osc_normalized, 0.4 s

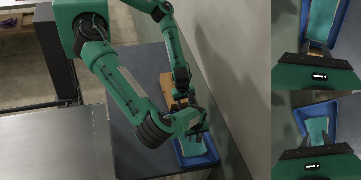R 518 -391 987, 16 1 -99, -98 -8 -16, 43. L 510 -196 989, 19 -18 -97, -98 -10 -17, 43. Base. Camera 167 -1048 2126, 6 66 -75, 100 -10 0

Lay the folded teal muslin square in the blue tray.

[-0.090, -0.009, 0.098, -0.002, 0.106, 0.000, 0.22, -0.094, -0.009, 0.096, -0.010, 0.103, -0.022, 0.22, 0.000, 0.000, 0.000]
